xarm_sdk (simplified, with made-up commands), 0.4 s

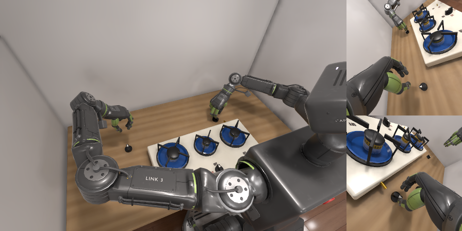R 491 -96 54, 0 0 -100, -34 94 0, 27, tips 15 26 124, 23 68 125, 6 68 125, -10 40 66, -21 39 59. L 473 430 179, 0 0 -100, -25 97 0, 20, tips 15 -29 125, 24 -64 125, 6 -64 125, -10 -40 66, -22 -39 60. Base. Camera -42 421 799, 61 -27 -74, -37 -93 3
right.set_servo_cartesian([491.3, -96.4, 54.2, -179.8, 0.1, -160.4])
right.set_gripper_position(237)
right.move_thumb(14.8, 26.0, 124.2)
right.move_index(23.5, 67.6, 125.1)
right.move_middle(6.3, 68.1, 124.9)
right.move_ring(-10.0, 40.1, 65.7)
right.move_little(-21.3, 38.8, 59.1)
left.set_servo_cartesian([472.7, 429.9, 178.9, 179.9, -0.1, -165.4])
left.set_gripper_position(180)
left.move_thumb(15.2, -28.9, 124.7)
left.move_index(23.7, -63.9, 125.1)
left.move_middle(5.9, -64.5, 125.2)
left.move_ring(-10.2, -40.0, 66.2)
left.move_little(-21.5, -39.0, 59.6)
base.move(0.0, 0.0, 0.0)

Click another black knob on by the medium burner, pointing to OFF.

right.set_servo_cartesian([491.7, -97.1, 25.4, -179.8, 0.0, -160.5])
right.set_gripper_position(159)
right.move_thumb(14.8, 31.0, 124.3)
right.move_index(23.5, 63.6, 125.1)
right.move_middle(6.3, 64.1, 124.9)
right.move_ring(-10.1, 40.1, 65.2)
right.move_little(-20.9, 39.5, 58.5)
left.set_servo_cartesian([472.9, 430.0, 178.7, 179.9, -0.2, -165.4])
left.set_gripper_position(176)
left.move_thumb(14.4, -29.6, 123.9)
left.move_index(23.7, -64.0, 125.1)
left.move_middle(5.9, -64.6, 125.2)
left.move_ring(-10.2, -39.9, 66.2)
left.move_little(-21.0, -39.1, 59.1)
base.move(0.0, -0.1, 0.0)
